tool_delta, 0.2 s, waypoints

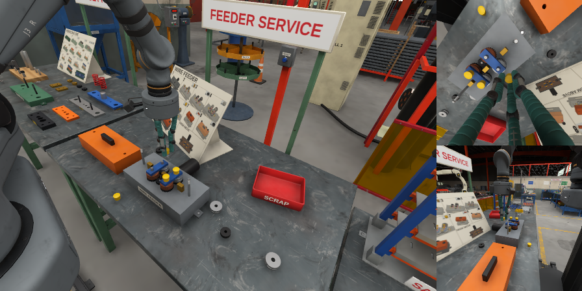R -144 435 548, 0 100 0, -80 1 60, 19. Base. Camera 1385, 4 60 80, 100 -7 0

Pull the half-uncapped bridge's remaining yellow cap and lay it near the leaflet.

R442522568500499500490 B500500500
